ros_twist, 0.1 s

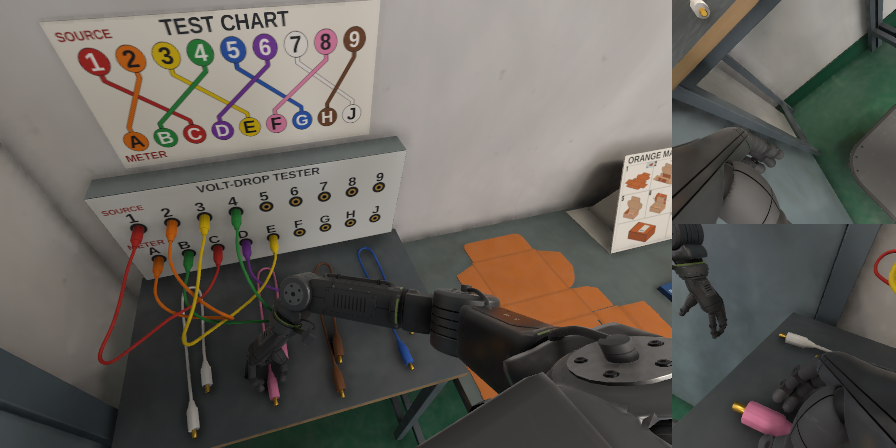R 370 -7 882, -45 7 -89, 15 99 0, 29, tips 12 18 104, 20 60 105, 5 60 106, -8 34 55, -18 33 50. L 123 223 793, -34 6 -94, -94 4 34, 81, tips 13 10 103, 18 -89 104, 3 -90 105, -11 -90 102, -24 -88 86. Base. Head -26 47. Camera 123 -35 1574, 61 -30 -73, -43 -90 0

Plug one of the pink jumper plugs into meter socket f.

right_twist: {linear: {x: 0.000, y: 0.001, z: -0.005}, angular: {x: 0.00, y: 0.00, z: 0.00}}
right_gripper: {position: 0.029}
right_thumb: {thumb_x: 0.000, thumb_y: 0.000, thumb_z: 0.000}
right_index: {index_x: 0.000, index_y: 0.000, index_z: 0.000}
right_middle: {middle_x: 0.000, middle_y: 0.000, middle_z: 0.000}
right_ring: {ring_x: 0.000, ring_y: 0.000, ring_z: 0.000}
right_little: {little_x: 0.000, little_y: 0.000, little_z: 0.000}
left_twist: {linear: {x: 0.000, y: 0.000, z: 0.000}, angular: {x: 0.00, y: 0.00, z: 0.00}}
left_gripper: {position: 0.081}
left_thumb: {thumb_x: 0.000, thumb_y: 0.000, thumb_z: 0.000}
left_index: {index_x: 0.000, index_y: 0.000, index_z: 0.000}
left_middle: {middle_x: 0.000, middle_y: 0.000, middle_z: 0.000}
left_ring: {ring_x: 0.000, ring_y: 0.000, ring_z: 0.000}
left_little: {little_x: 0.000, little_y: 0.000, little_z: 0.000}
cmd_vel: {linear: {x: 0.000, y: 0.000}, angular: {z: 0.00}}
head: {pan: 0.00, tilt: 0.00}
